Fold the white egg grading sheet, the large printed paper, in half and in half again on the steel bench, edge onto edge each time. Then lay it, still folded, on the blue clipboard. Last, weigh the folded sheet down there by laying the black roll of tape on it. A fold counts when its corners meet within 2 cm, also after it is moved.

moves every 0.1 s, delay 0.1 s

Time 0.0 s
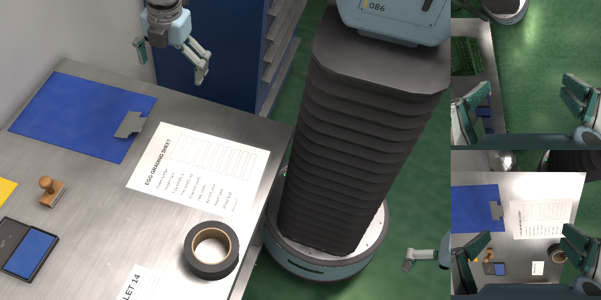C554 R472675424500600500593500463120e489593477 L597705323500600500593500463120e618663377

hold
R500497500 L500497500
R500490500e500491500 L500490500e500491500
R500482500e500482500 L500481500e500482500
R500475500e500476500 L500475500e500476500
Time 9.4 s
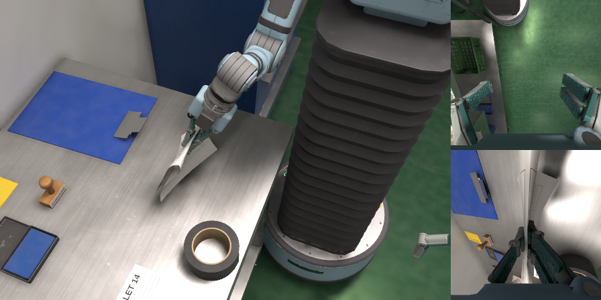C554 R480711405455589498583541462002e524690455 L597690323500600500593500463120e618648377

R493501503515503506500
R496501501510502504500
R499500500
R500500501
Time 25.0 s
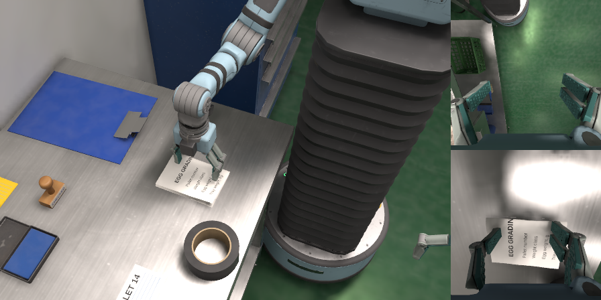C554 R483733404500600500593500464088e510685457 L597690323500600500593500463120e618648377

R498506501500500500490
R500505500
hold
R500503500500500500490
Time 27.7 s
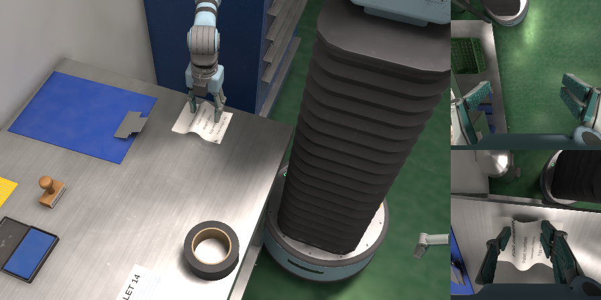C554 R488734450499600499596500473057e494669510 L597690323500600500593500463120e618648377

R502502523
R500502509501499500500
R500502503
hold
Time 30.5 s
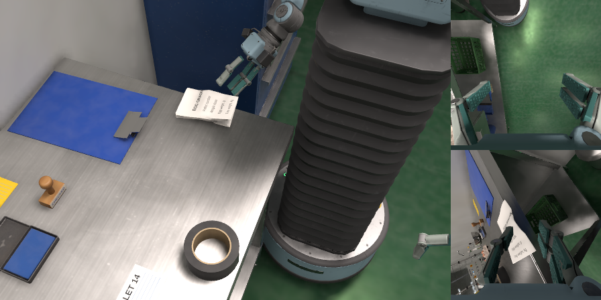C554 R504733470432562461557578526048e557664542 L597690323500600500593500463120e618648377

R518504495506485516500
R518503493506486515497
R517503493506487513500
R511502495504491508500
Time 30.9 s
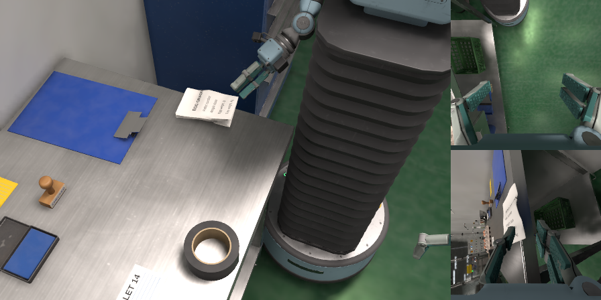C554 R511734468427547450528586542040e569665537 L597690323500600500593500463120e618648377

hold
hold
hold
hold
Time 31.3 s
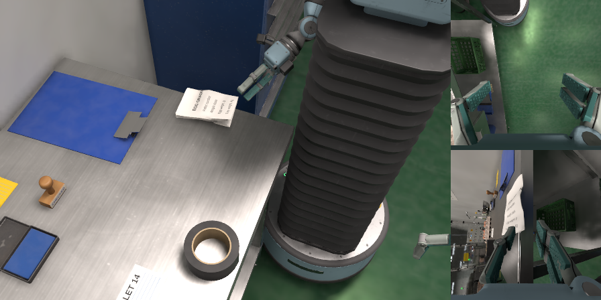C554 R514734467428544446518587547040e571665536 L597690323500600500593500463120e618648377

R494501493
R488502487
R486503486
R486502486
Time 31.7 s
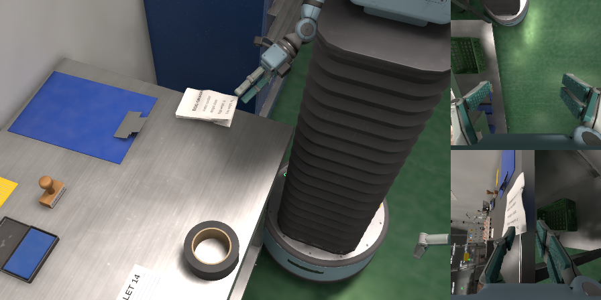C554 R511735464428544446518587547040e569668535 L597690323500600500593500463120e618648377

R486501488
R488500491500500500492
hold
R499499500500500500477
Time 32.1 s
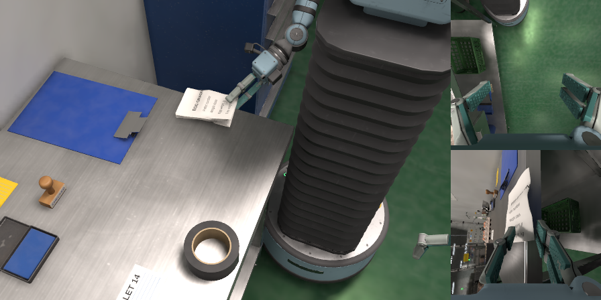C554 R505735459428544446518587547037e563672534 L597690323500600500593500463120e618648377

R501498503
R501496504500500500490
R501494504500500500493
R501494503500500500493
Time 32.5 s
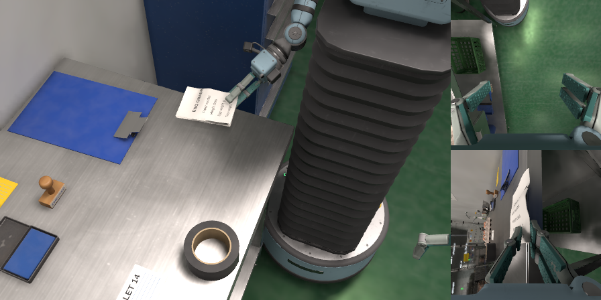C554 R505734459428544446518587547014e563672535 L597690323500600500593500463120e618648377

R500496501500500500494
hold
hold
R500500500500500500495
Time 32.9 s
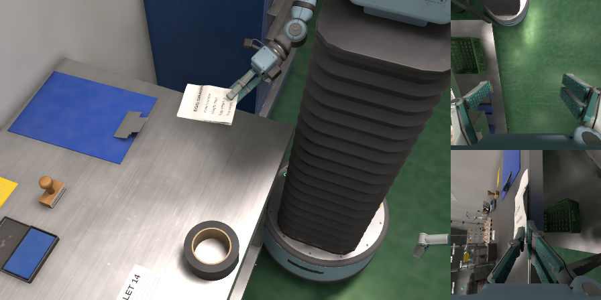C554 R505733460429544446518586547003e563670536 L597690323500600500593500463120e618648377

hold
hold
hold
R494486496
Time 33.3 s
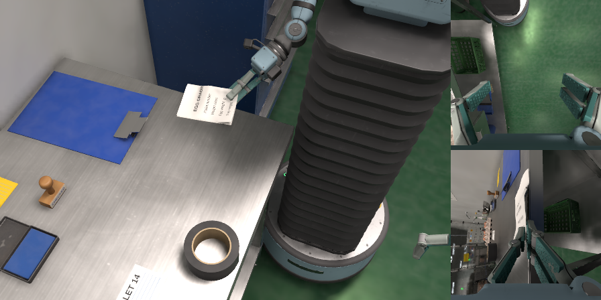C554 R505733460429544446518586547002e563670536 L597690323500600500593500463120e618648377

R489472490
R487467488
R486466487499501501500
R486466487
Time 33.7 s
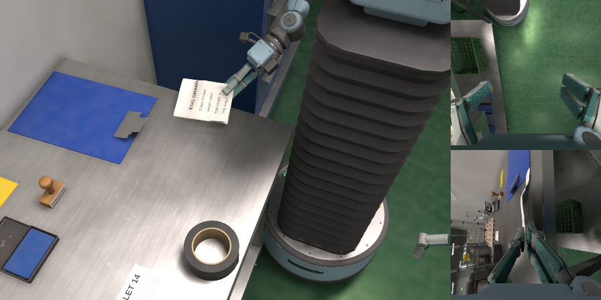C554 R502724457429545446519586547002e558668538 L597690323500600500593500463120e618648377

R488468488
R493480492
hold
hold
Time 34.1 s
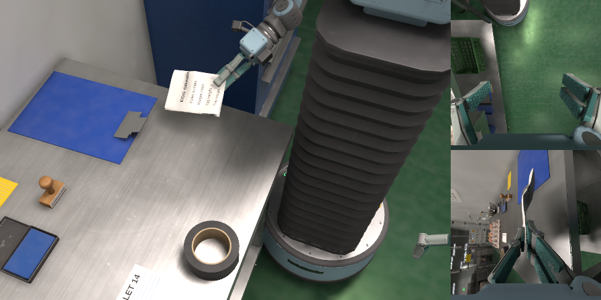C554 R497712452429545446519586547002e551668540 L597690323500600500593500463120e618648377

hold
hold
R481494496
R462490493500501501500
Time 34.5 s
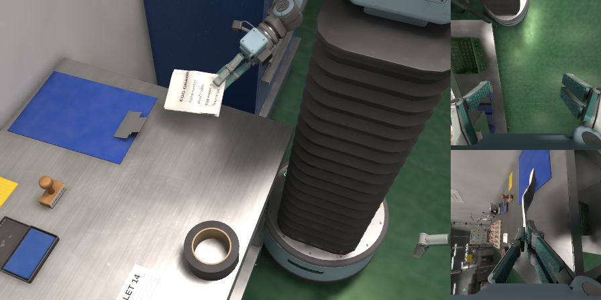C554 R497711452428544446518587546002e551669540 L597690323500600500593500463120e618648377

R455490492
R453490492501502502500
R454493494501503502500
R456497497500503503500
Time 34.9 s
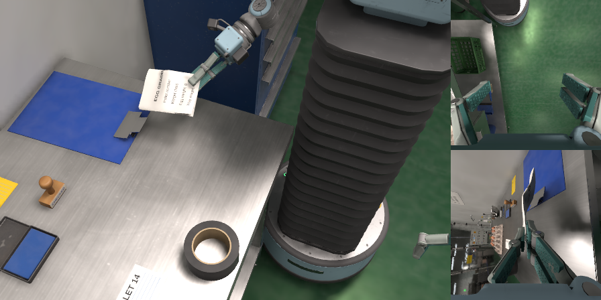C554 R479707449428544446518587547002e515662537 L597690323500600500593500463120e618648377

R456500500
R455503502500502502500
R455506503
R454508504501503501500
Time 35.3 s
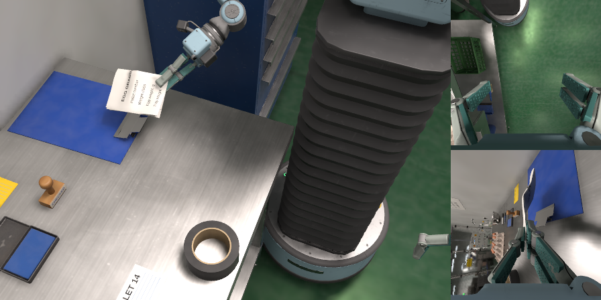C554 R460708448426542447517587546002e492648526 L597690323500600500593500463120e618648377

R454509504501503501500
R454508504500502502500
R455507504
R456508504500502501500
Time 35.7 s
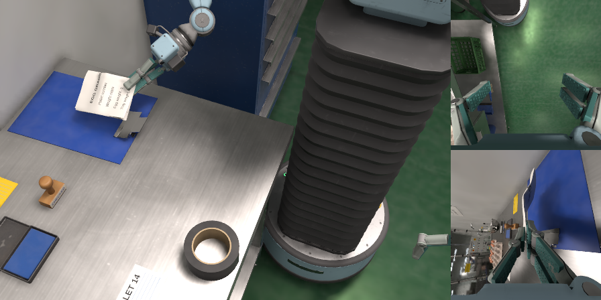C554 R440712449424541449516587546002e486645520 L597690323500600500593500463120e618648377

R460512505
R465516505501501501500
R474524506
R484529507500501500500
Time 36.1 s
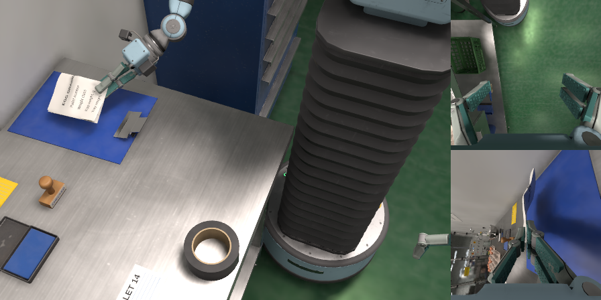C554 R422717451423540450515588546002e490655519 L597690323500600500593500463120e618648377

R495529507
R502525505
R503515503
hold
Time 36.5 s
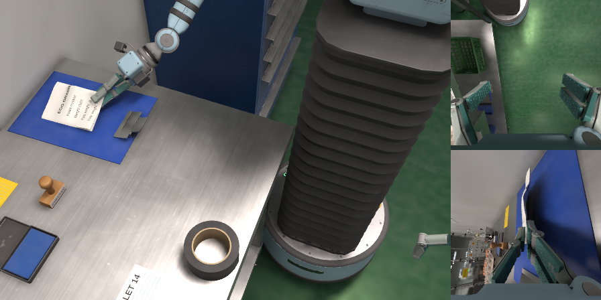C554 R418729453422539450515588545002e497669514 L597690323500600500593500463120e618648377

hold
hold
R500496499500500500514
R499492499500500500526
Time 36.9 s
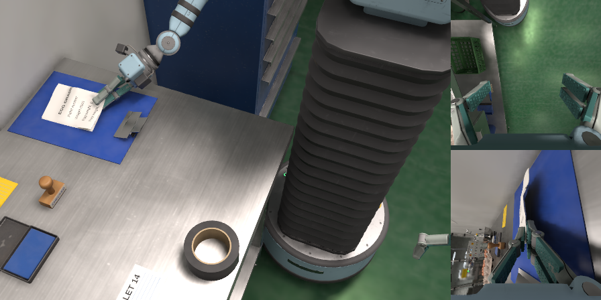C554 R418730453423540451516588546002e497670514 L597690323500600500593500463120e618648377

R500492500
R503493502500500500518
R510496506
R518497511
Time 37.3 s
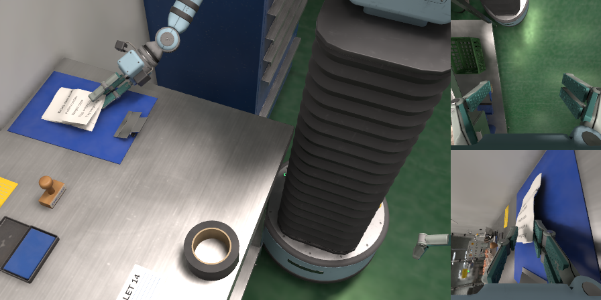C554 R419727454423540451516587546030e496667516 L597690323500600500593500463120e618648377

R529495518
R535492522
R524494515
hold
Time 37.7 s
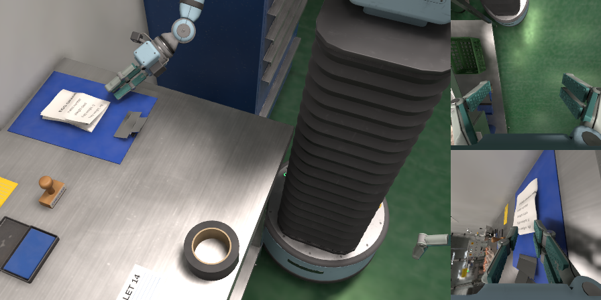C554 R430725461423540451516587546030e496658524 L597690323500600500593500463120e618648377

hold
hold
hold
hold
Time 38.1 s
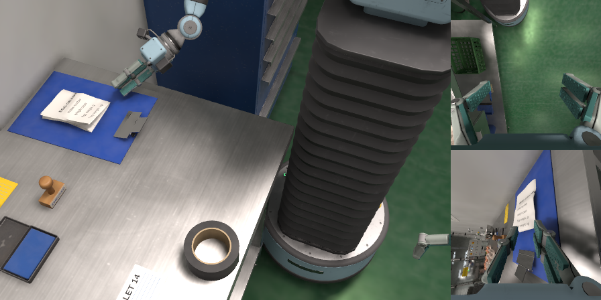C554 R432725462423540451516587546030e496656525 L597690323500600500593500463120e618648377

R514487490497501496503
R528477479493503491506
R533476474492504488500
R533478471492504488508
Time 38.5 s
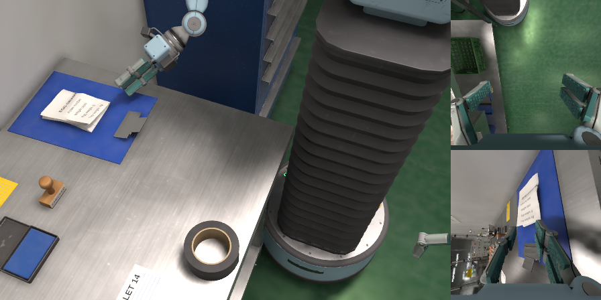C554 R438720458424542451523588541036e491650524 L597690323500600500593500463120e618648377

R532485468491504487500
R530491466490505485510
R529495464489505484500
R530499461488505483511
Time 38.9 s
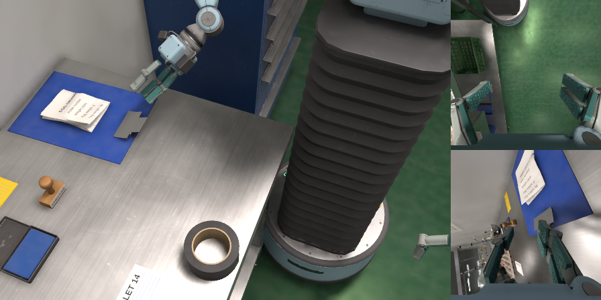C554 R451713445430551450543586527052e487646520 L597690323500600500593500463120e618648377

R530501459487505483500
R530501458487504483511
R530501457488504483500
R530501457488504483511
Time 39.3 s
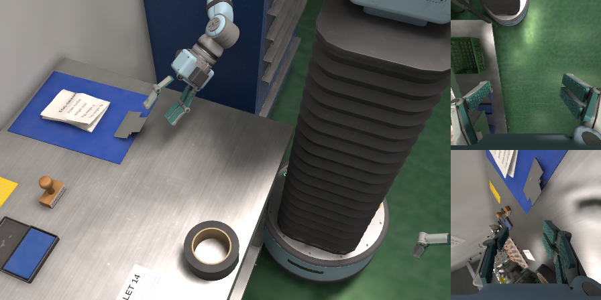C554 R464713428438558447565576508071e499669518 L597690323500600500593500463120e618648377

R530501458487504483500
R530501458487504483512
R530500459488505483500
R531500458488505482512
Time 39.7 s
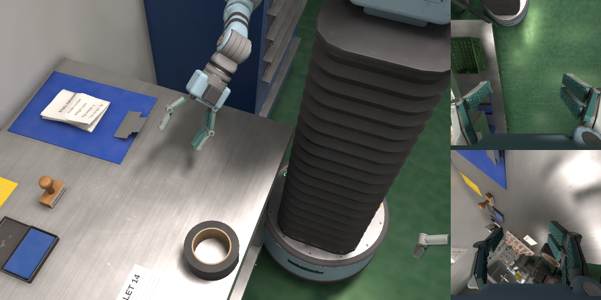C554 R476714410449562441581558490089e514687503 L597690323500600500593500463120e618648377

R531501458488505482500
R530501458487505482512
R529500459487504483500
R529500459488504483512
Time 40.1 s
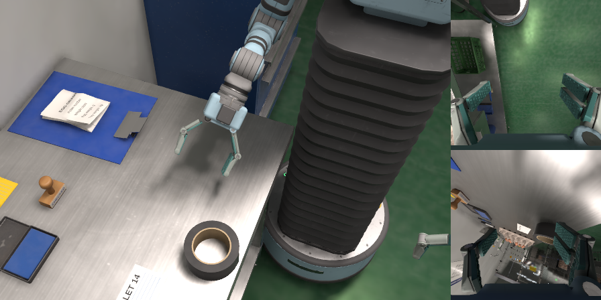C554 R489714392459563434591532474108e528696485 L597690323500600500593500463120e618648377

R530500459488505482500
R528500462489505483500
R518499477493502490500
R507499492497500496500
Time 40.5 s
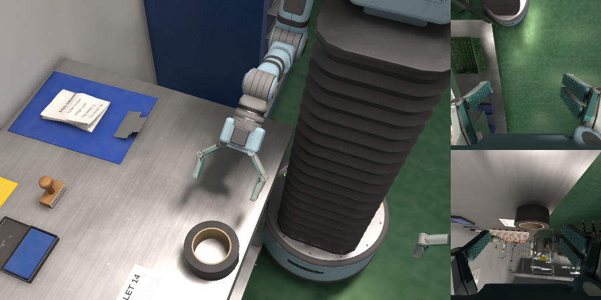C554 R501715374469560426593504463120e540697470 L597690323500600500593500463120e618648377

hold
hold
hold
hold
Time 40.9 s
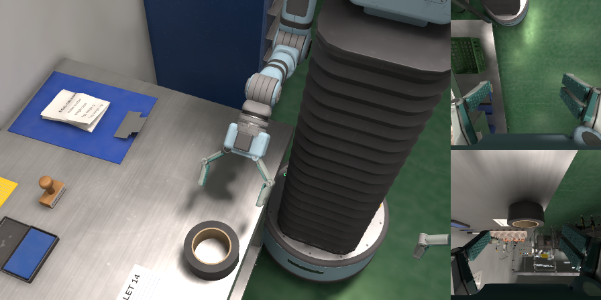C554 R502715372470559425593500463120e541697469 L597690323500600500593500463120e618648377

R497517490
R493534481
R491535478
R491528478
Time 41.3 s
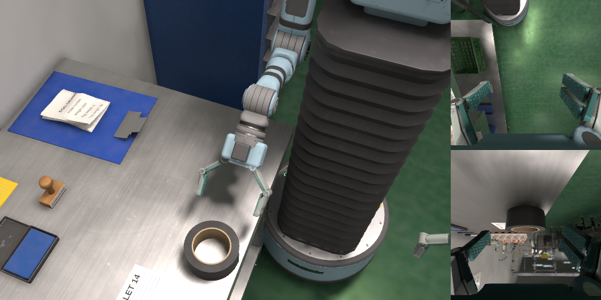C554 R501722368471559425593500463120e540696467 L597690323500600500593500463120e618648377

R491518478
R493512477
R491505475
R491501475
